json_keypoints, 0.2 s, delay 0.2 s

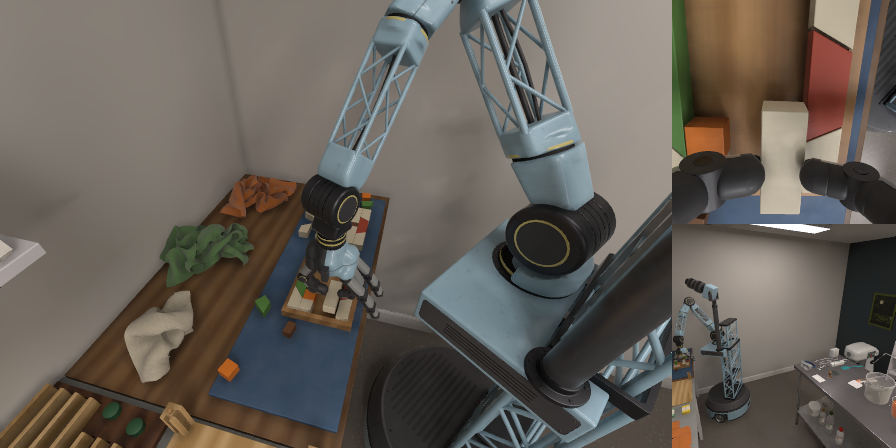R 351 298 73, -3 -3 -100, -82 -57 4, 21, tips 0 -24 158, 30 106 171, 0 20 161, -30 106 171. Camera 16 606 687, 56 -51 -65, -66 -75 3
{"arm": {"points": [354.6, 301.7, 192.7, 367.5, 310.2, 71.9, 333.6, 286.5, 73.7], "thumb": [0.0, -24.5, 158.2], "index": [30.3, 105.7, 170.6], "middle": [0.0, 20.2, 160.6], "ring": [-30.3, 105.6, 171.0]}}

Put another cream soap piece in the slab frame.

{"arm": {"points": [354.7, 301.2, 181.8, 361.6, 305.5, 61.3, 339.8, 290.1, 62.5], "thumb": [0.0, -22.3, 156.9], "index": [30.3, 107.7, 169.7], "middle": [0.0, 16.2, 159.0], "ring": [-30.3, 109.2, 169.0]}}
